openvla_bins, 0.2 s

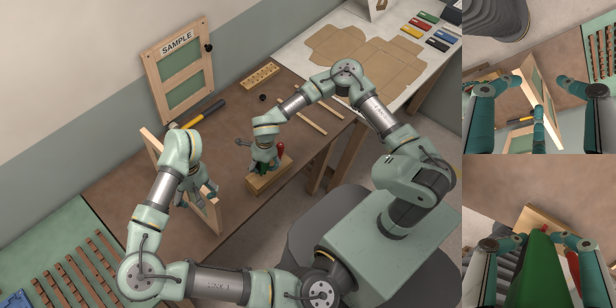R 114 44 1268, 3 54 84, 75 -57 34, 42, tips 0 -28 145, 26 14 145, -26 15 146. L -101 111 980, 3 54 84, -63 66 -40, 65, tips 0 40 146, 35 -20 146, -35 -20 147. Base. Camera 1233, -3 -54 -84

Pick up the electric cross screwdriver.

127 119 114 128 128 128 50 128 128 128 128 128 128 128 128 128 128 128 128 128 128 128 86 128 126 127 125 130 126 131 130 126 128 128 128
